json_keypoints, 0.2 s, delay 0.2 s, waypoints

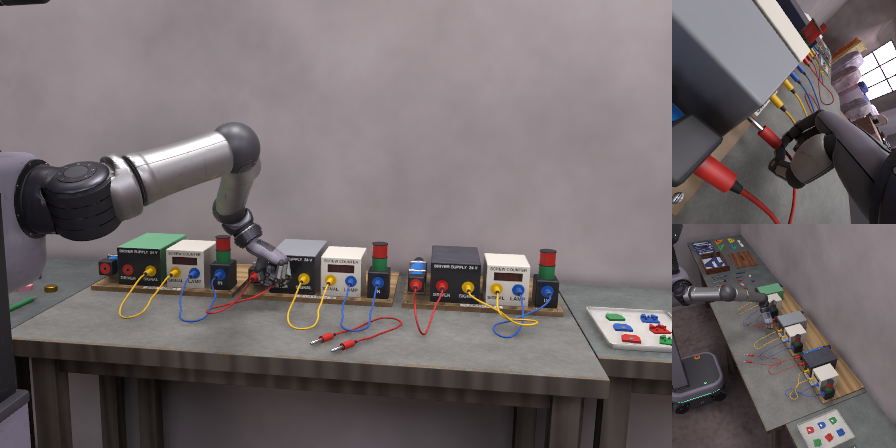R 528 -344 42, 1 0 -100, -7 -100 0, 0, tips 15 31 90, 16 43 91, 6 37 53, -9 36 47. Base. Camera -897 -689 469, 97 14 -19, 15 -99 1
{"arm": {"points": [526.6, -343.6, 161.6, 528.9, -333.6, 41.6, 527.6, -353.5, 41.6], "thumb": [14.5, 30.7, 89.7], "index": [16.0, 43.5, 91.0], "middle": [5.7, 37.3, 53.2], "ring": [-8.8, 35.7, 47.2]}, "base": [0.0, 0.0, 0.000]}

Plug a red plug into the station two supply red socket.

{"arm": {"points": [537.9, -343.4, 161.5, 540.0, -333.6, 41.5, 538.7, -353.7, 41.5], "thumb": [16.5, 45.7, 81.7], "index": [19.0, 29.5, 82.0], "middle": [5.7, 37.4, 53.2], "ring": [-8.8, 35.7, 47.1]}}
